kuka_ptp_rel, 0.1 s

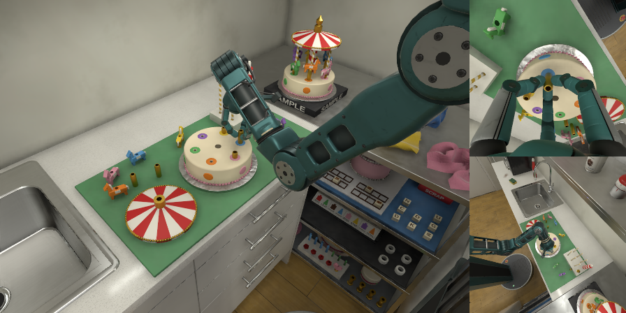R joints 6 24 99 -39 -101 -127, 509 -119 117, 2 -2 -100, -27 96 -3, 11, tips 0 -13 152, 13 8 152, -11 6 152. Torso joints 806. Base. Camera 30 408 654, 51 -55 -66, -71 -70 2

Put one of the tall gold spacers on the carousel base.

GRIP(10.7)
SET_thumb({thumb_x 0.0, thumb_y -4.0, thumb_z 1.0})
SET_index({index_x 3.1, index_y 2.1, index_z 1.1})
SET_middle({middle_x -3.1, middle_y 2.1, middle_z 1.1})
